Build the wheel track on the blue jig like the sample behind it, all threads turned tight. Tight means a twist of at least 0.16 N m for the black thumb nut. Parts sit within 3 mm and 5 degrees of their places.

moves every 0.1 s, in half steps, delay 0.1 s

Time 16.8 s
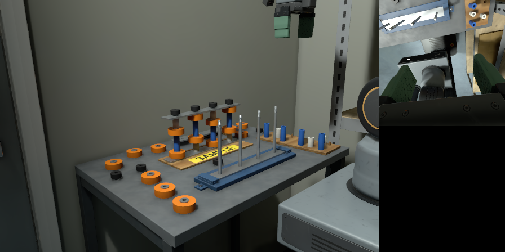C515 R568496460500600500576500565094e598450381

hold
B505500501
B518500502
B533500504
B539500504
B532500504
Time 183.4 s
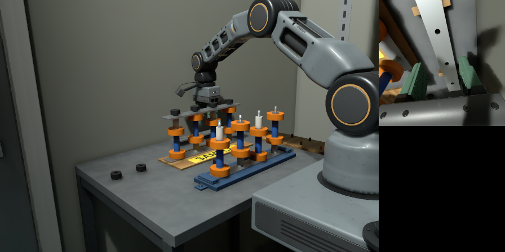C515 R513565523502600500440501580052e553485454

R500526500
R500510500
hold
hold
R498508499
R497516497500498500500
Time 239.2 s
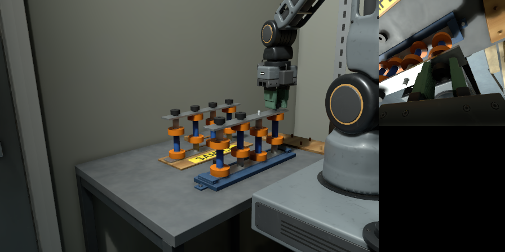C515 R559543465500600500595500530026e586450398

R501500502500608500500
R501500502500610500500
R502500501502608501500
R502500501500608500500
R502500501500602500510
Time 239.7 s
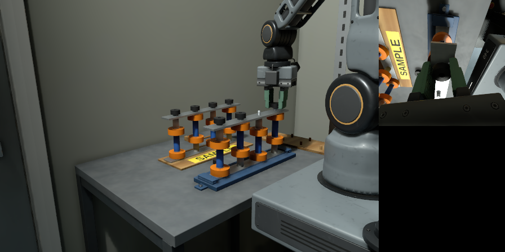C515 R559543465500600500578500437026e586450398

R502500501500566500506
R502500501500526500500
hold
hold
hold
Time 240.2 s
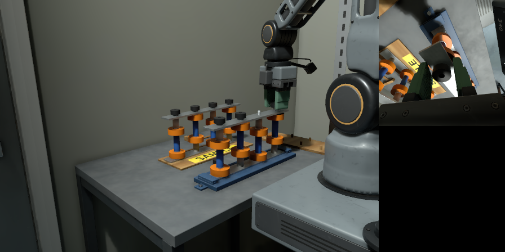C515 R559543465500600500539500408035e586450398

hold
hold
hold
R485500487
R479500479
R512500495
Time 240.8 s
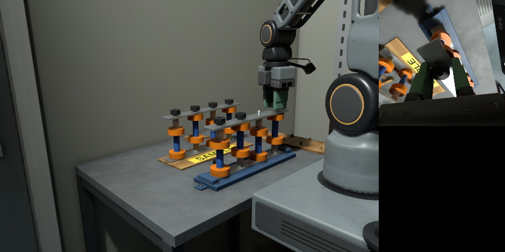C515 R558543464500600500539500408033e586450397

R554500516
R551500526
R515500521
R462500501500498500500
R435502478
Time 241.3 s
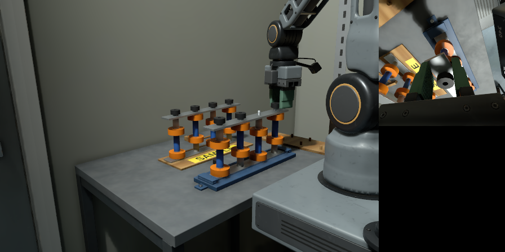C515 R563543468500600500540500408033e585450399

R450500472
R488500478
R540500499500500500500
R566500522
R550500528
